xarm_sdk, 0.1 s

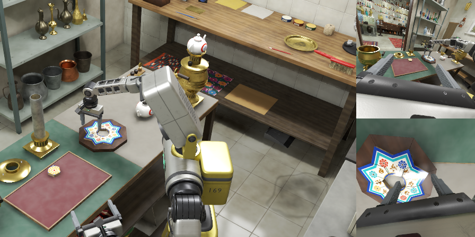R 420 -589 54, 0 0 -100, 92 -39 0, 78. L 347 197 336, 39 -92 -7, -92 -39 2, 110. Base. Camera 247 1175 1461, -11 -79 -60, -99 7 9
right.set_servo_cartesian([420.0, -589.1, 53.9, 180.0, 0.3, 67.0])
right.set_gripper_position(601)
left.set_servo_cartesian([347.4, 197.2, 336.4, 167.4, -85.9, -54.6])
left.set_gripper_position(850)
base.move(0.0, 0.0, 0.0)

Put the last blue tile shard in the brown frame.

right.set_servo_cartesian([414.7, -561.1, 89.7, 178.1, 0.8, 81.4])
left.set_servo_cartesian([347.1, 197.4, 336.5, 167.6, -85.9, -54.8])
